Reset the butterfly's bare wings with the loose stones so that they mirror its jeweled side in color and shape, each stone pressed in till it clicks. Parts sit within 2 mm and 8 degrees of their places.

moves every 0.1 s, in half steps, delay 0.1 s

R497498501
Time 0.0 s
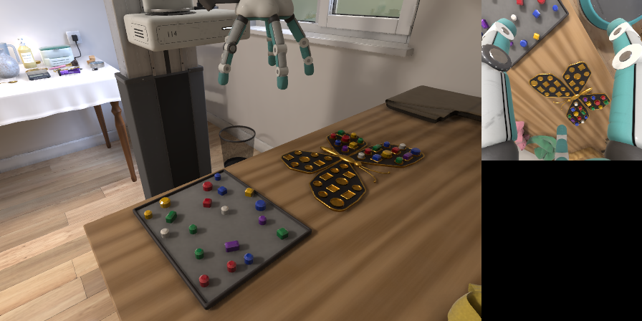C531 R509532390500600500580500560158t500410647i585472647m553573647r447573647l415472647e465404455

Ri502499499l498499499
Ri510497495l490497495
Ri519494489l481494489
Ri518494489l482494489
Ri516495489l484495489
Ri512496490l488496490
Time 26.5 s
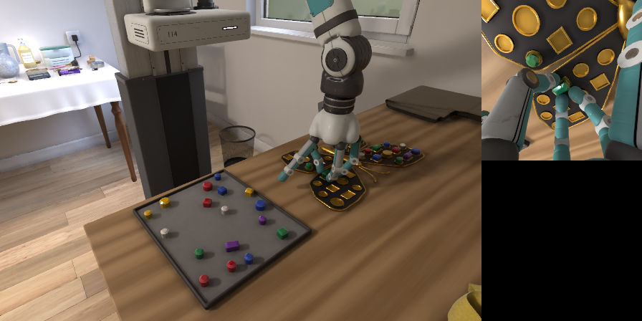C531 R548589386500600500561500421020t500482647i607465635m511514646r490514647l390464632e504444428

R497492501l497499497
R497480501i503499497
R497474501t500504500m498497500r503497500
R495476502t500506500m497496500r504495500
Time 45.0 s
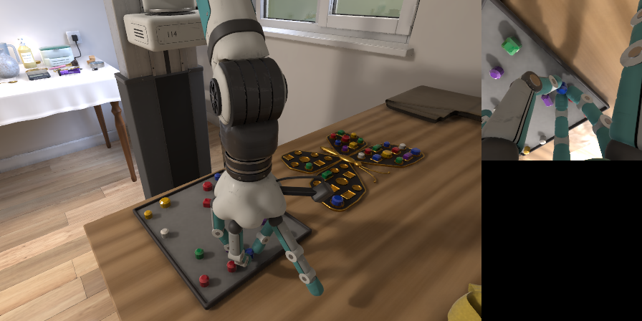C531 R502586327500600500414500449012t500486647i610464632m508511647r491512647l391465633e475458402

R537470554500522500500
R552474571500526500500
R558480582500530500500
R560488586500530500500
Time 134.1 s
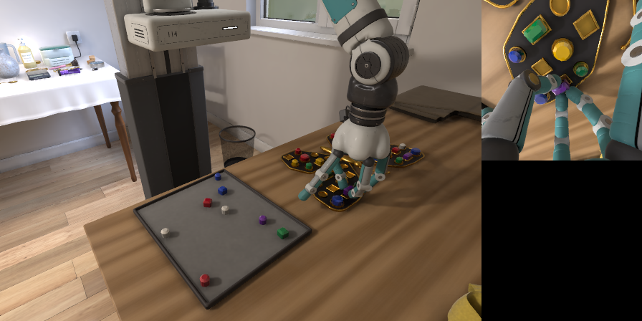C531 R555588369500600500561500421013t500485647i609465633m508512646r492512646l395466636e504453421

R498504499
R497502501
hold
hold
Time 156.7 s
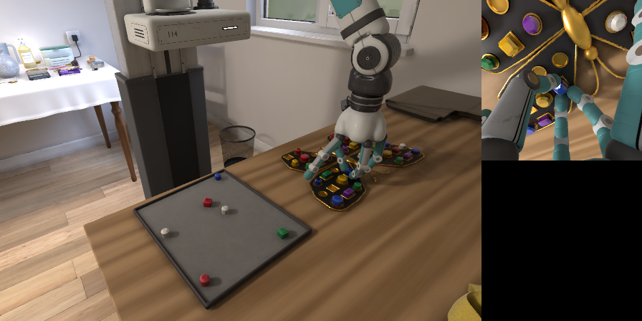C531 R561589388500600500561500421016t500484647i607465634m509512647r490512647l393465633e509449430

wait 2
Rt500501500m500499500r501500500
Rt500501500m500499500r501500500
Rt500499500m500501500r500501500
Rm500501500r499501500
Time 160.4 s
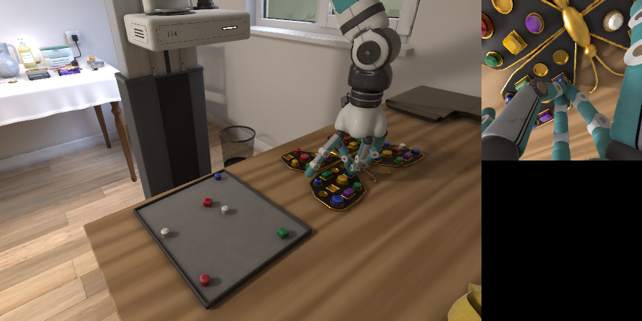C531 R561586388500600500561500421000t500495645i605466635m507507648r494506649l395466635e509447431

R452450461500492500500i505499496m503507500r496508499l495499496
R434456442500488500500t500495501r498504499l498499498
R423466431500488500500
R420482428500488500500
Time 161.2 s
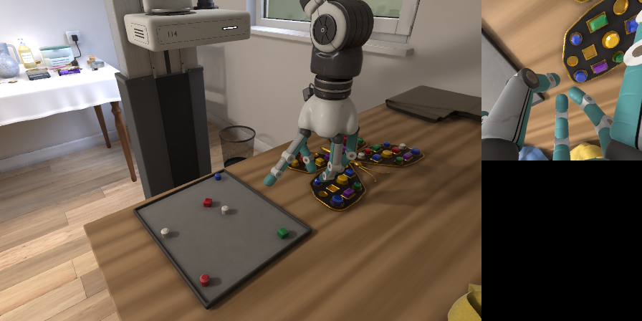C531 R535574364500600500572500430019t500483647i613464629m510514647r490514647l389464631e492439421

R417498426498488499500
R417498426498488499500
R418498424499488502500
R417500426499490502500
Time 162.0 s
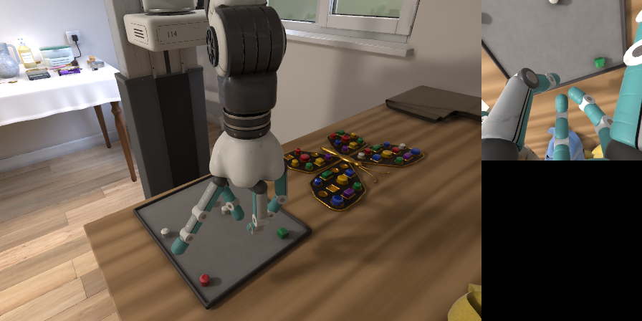C531 R500574331500600501583500444019t500483647i613464629m510514647r490514647l389464631e473448406

R440498447500490500500
R456498461500492500500
R473498477497494501500
R488498493
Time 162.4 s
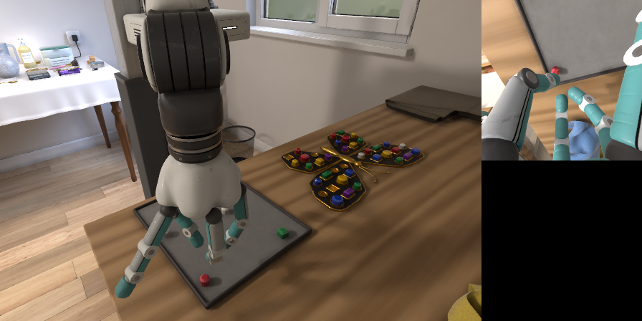C531 R487574318500600501587500450019t500483647i613464629m510514647r490514647l389464631e467454400

hold
hold
hold
hold
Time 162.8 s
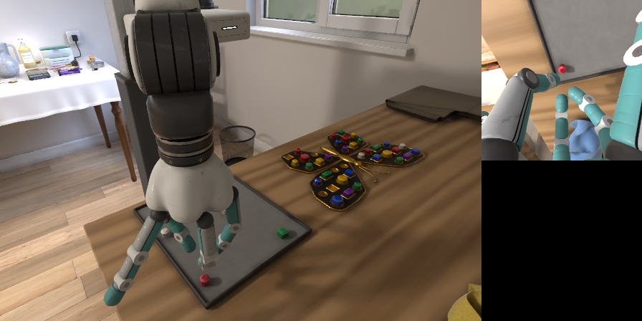C531 R485574317500600500587500451019t500483647i613464629m510514647r490514647l389464631e466455400

hold
R503498503
hold
hold
hold
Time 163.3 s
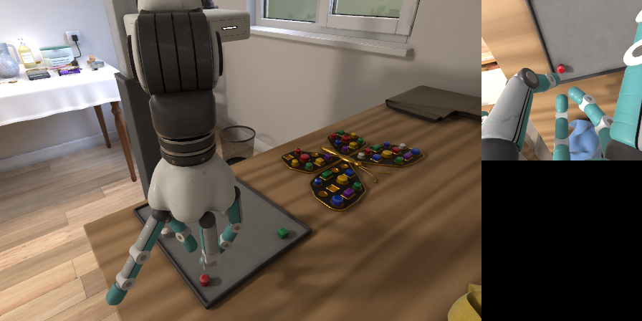C531 R486574317500600500587500451019t500483647i613464629m510514647r490514647l389464631e466455400

R498530504t500499500m501501500r499501500
R498558504
R499562502
R500548500t500499500
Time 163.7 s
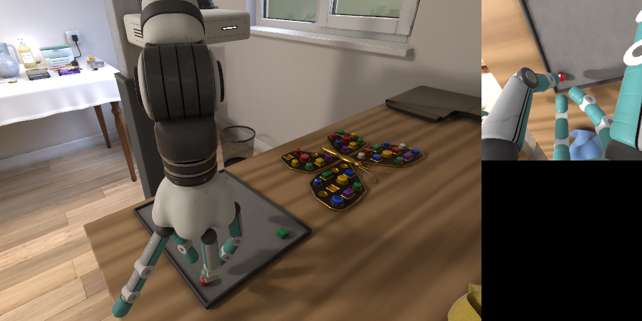C531 R485583318500600500587500451020t500482647i613464629m511515646r489515646l389464631e467459399

R499532502
R499518502
R499506502
hold
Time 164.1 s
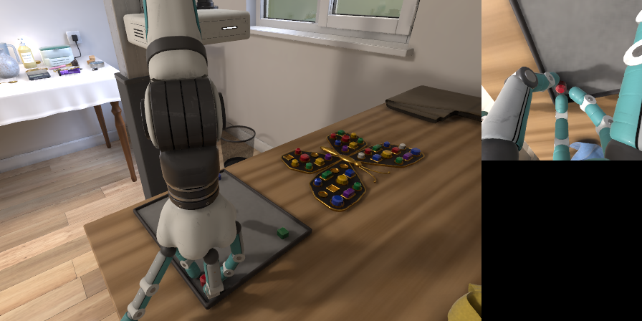C531 R485589317500600500587500451021t500481647i613464629m511515647r489515647l389464631e467465397

hold
Rt500502500m499499500r501499500l498499498
Rt500506500m497496500r503496500
hold
Rt500506500m497496500r503496500
Rt500506500m497496500r503495500
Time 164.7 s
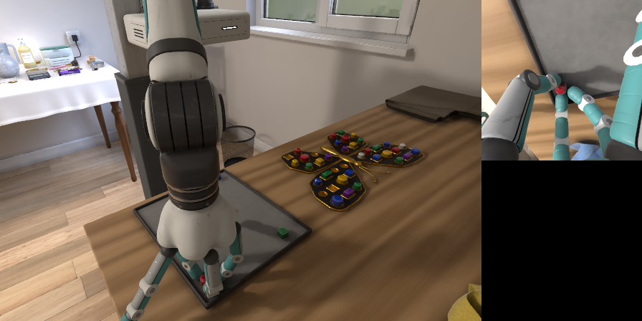C531 R485589318500600500587500451015t500485647i613464629m509513647r491513647l388464630e467465397

Rt500500499m497495500r500500499
Rt500503498i499500501m499498498r502498498l501500500
Ri498500501m499499498l501500501
R499500502i498500502l502501501
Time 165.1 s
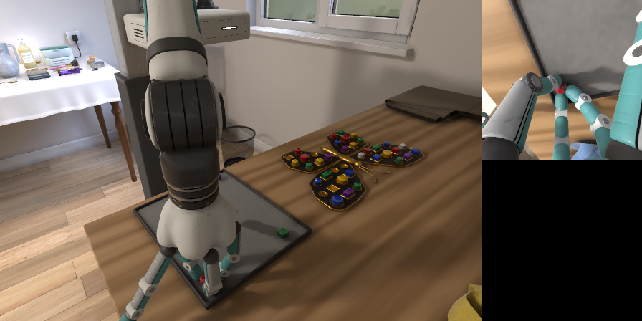C531 R485589318500600500587500451012t500486648i613464629m508510648r491512647l388464630e467465397

Rr501498499
Ri497501502
Ri498501502l502500502
Rl501500501
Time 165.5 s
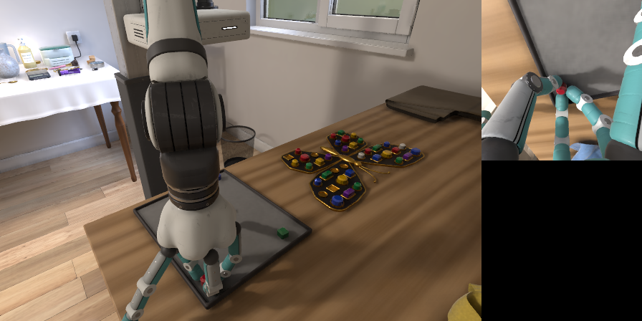C531 R485589318500600500587500451012t500487647i610464631m508511647r492512647l391465632e467465397

Ri499500501l502500502
R499490502i499500500l502501501
R499482502
R499476502i499500500
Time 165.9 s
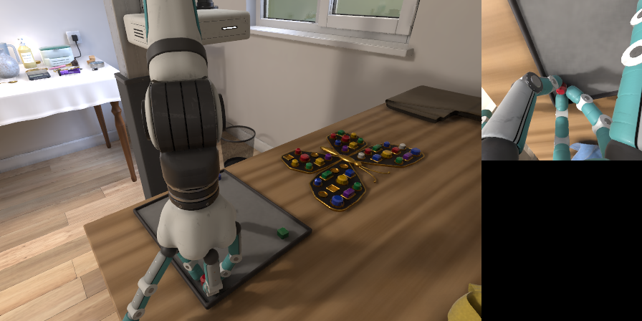C531 R485589318500600500587500451012t500487647i608465633m508511647r492512647l392465633e467464397

R502474505
R518470519
R535470540
R553472558
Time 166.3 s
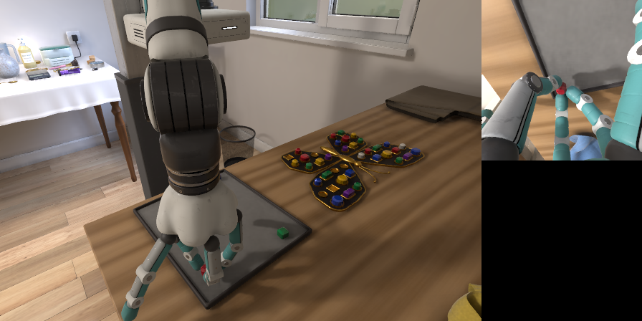C531 R487584319500600500587500451012t500487647i607465633m508511647r491512647l393465634e468460399

R563476574
R572484580
R573492583
R571498582503500499500
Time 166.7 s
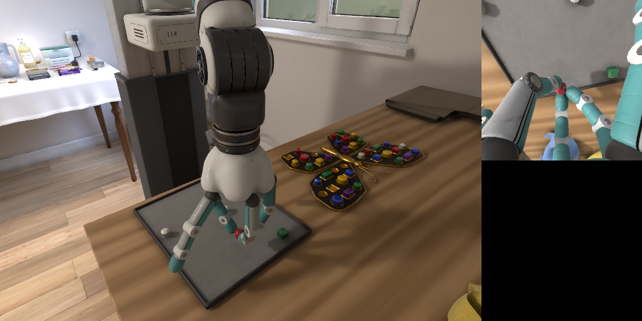C531 R500579334500600499587500451012t500487647i607465633m508511647r491512647l393465633e475448406

R571498582
R572498580
R571498582
R571498582
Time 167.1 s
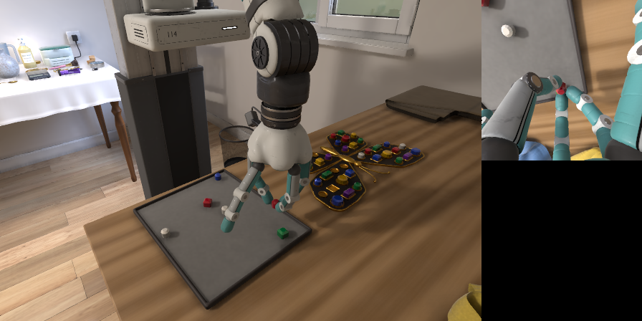C531 R516579351500600500587500451012t500487647i607465633m508511647r491512647l393465633e483442413

R572498580
R570498579
R570498579
R569502581
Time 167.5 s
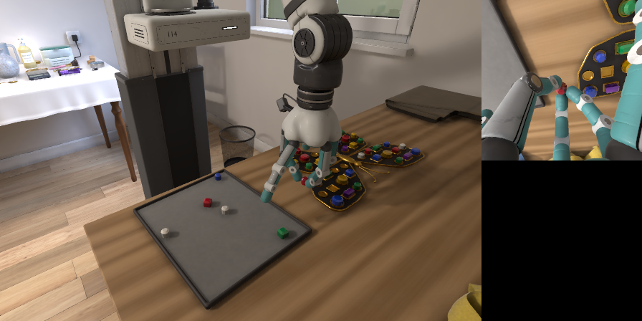C531 R532579369500600500587500451012t500487647i607465633m508511647r491512647l393465633e492438421

R570506579
R562512571
R554518561
R541520546
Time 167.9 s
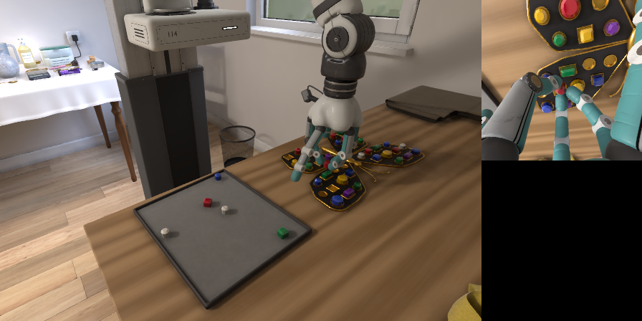C531 R547581386500600500587500451012t500487647i607465633m508511647r491512647l393465633e501438430

R527518534
R512510516
R502502505
hold
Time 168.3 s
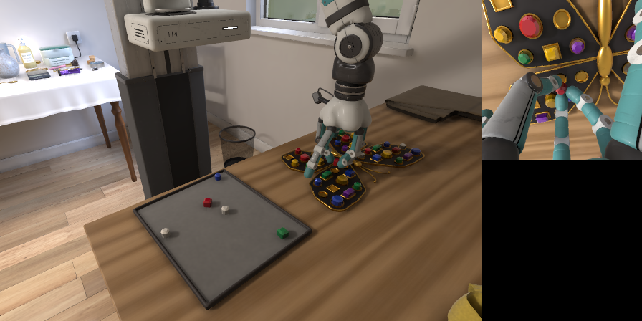C531 R554585393500600500587500451012t500487647i607465633m508511647r491512647l393465633e506441432

hold
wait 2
R496498498
R495498498
hold
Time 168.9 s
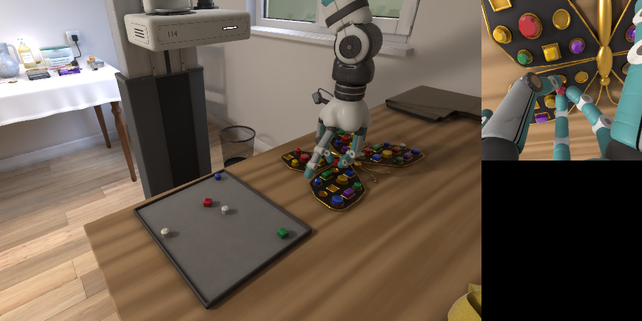C531 R554585393500600500587500451012t500487647i607465633m508511647r491512647l393465633e506441432

hold
hold
R497506501
R496514500
R496516500
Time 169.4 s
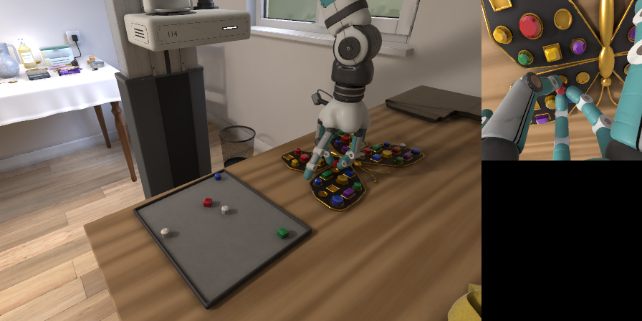C531 R554586393500600500587500451012t500487647i607465633m508511647r491512647l393465633e506441432

R498512499
R500508500
R498504499
hold
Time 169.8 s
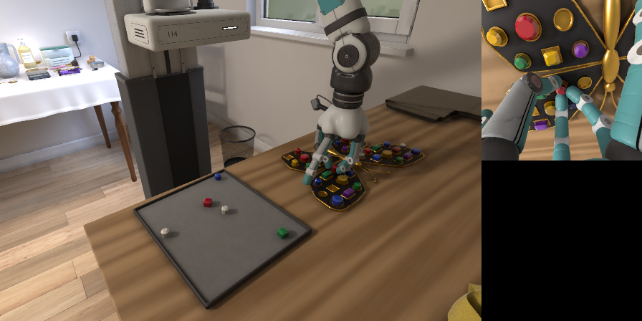C531 R554589393500600500587500451012t500487647i607465633m508511647r491512647l393465633e507444431

hold
hold
Rt500501499m499499499r501499499
Rt500499500m500499500r500499500
Rm500501500r500501500
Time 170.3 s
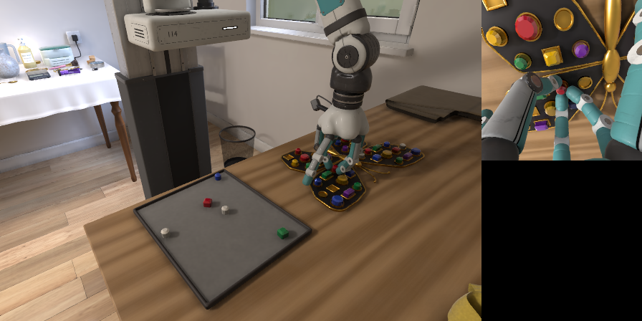C531 R554589393500600500587500451012t500486647i607465633m508511647r491512647l393465633e507444431

Rm501501500r499501500
Rt500499500m501502500
Rr499502500
Rt500496500m502504500r497503500
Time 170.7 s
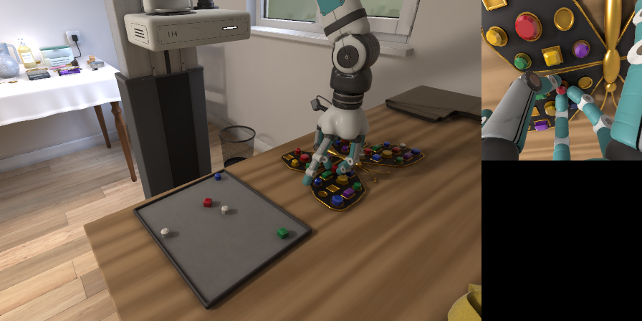C531 R554589393500600500587500451015t500485647i607465633m509512647r491513647l393465633e507444431

Rt500496500i502499499m502502500r498502500l498499499
Ri504499497m501502500l496499497
Rt500499499i504499497l496499497
R497492501l497499497
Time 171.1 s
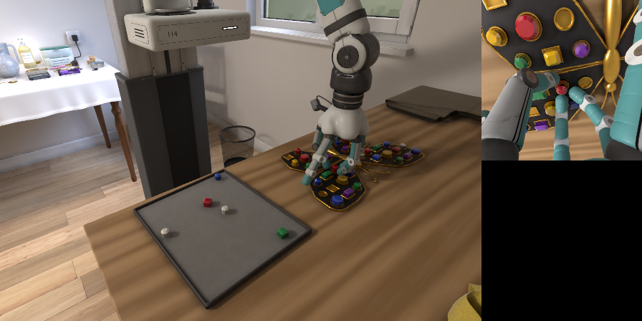C531 R554589393500600500587500451021t500481647i610464632m511515647r489515647l391464632e507444431

R497480501i502500498
R497474501t500504500m498497500r502497500l498499498
R497478501i501500499m497495500r503496500
R496488500t500505500r503495500
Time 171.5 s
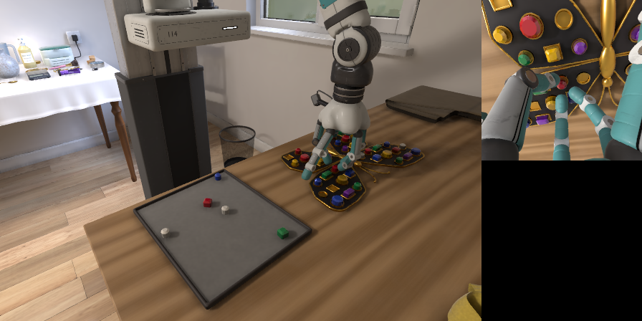C531 R554585393500600500587500451019t500483647i612464630m510514647r490514647l388464629e506442432

Rt500505500m496495499r504495499
R498498499t500505500m496495499r504495499
R498500499t500505500r504495500
R497500501t500505500m497496500
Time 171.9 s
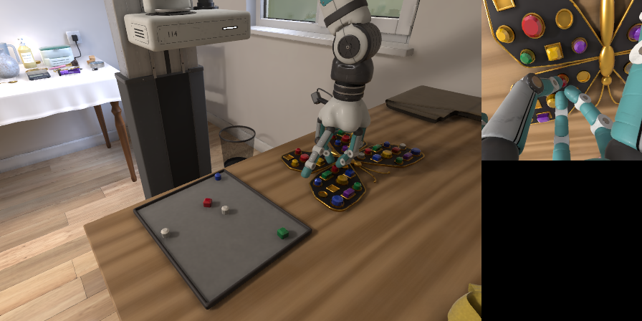C531 R554585393500600500587500451006t500489647i613464629m507509647r493509647l387463629e506441432

R497500501t500505500m496495502r505495502
R497502501t500505500m495495502r505495501
R497506501t500507496i498500502m493493494r507492495l501501502
R497510501t500517489i495501504m487485487r514482489l503501503
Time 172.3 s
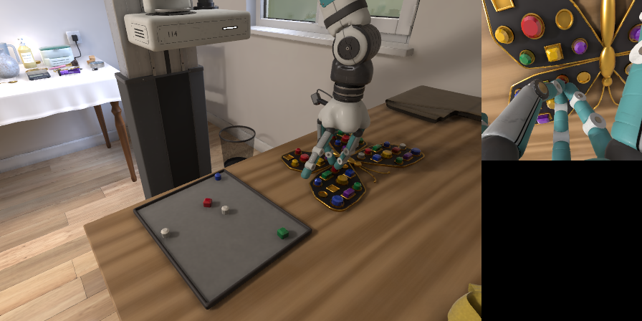C531 R554585393500600500587500451000t500494647i613464629m507506651r494506651l387463629e506441432

R497518501t500515490i494502505m488487489r513485490l506502505
R497522501t500507496i494502505m492493495r509492495l506502505
R495528502t500505497i494502505m493495496r507494495l506502505
R495530502i494502504l506502504
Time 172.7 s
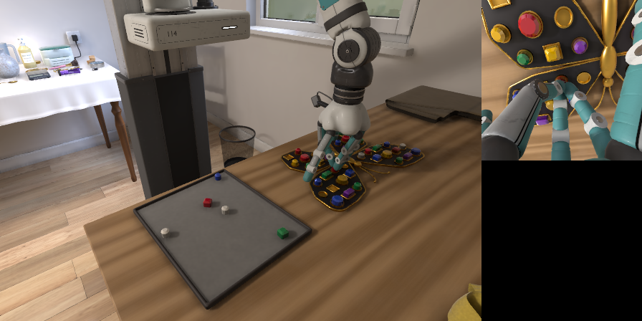C531 R554586392500600500587500451000t500495646i607465634m507504649r495503650l393465634e507442431

Ri497501503
Ri501500500l501500501
Ri502499498l498499499
Ri503499497l497499498
